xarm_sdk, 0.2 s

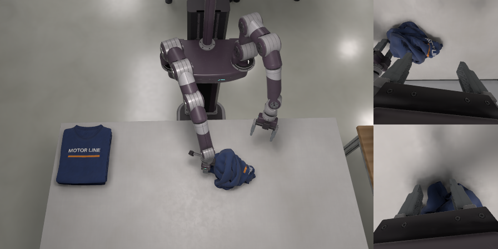R 544 -12 34, 0 2 -100, -98 19 1, 57. L 446 270 233, 40 -14 -91, 34 94 1, 94. Base. Camera 1091 -118 1732, -43 0 -90, 1 100 -1
right.set_servo_cartesian([544.3, -12.3, 33.8, 179.7, 1.1, -100.8])
right.set_gripper_position(514)
left.set_servo_cartesian([445.6, 270.3, 232.8, 179.5, 24.9, 159.9])
left.set_gripper_position(850)
base.move(0.0, 0.0, 0.0)

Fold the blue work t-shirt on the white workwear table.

right.set_servo_cartesian([545.6, -7.6, 17.7, 180.3, 0.2, -98.3])
left.set_servo_cartesian([445.6, 270.1, 232.8, 179.5, 24.9, 159.9])
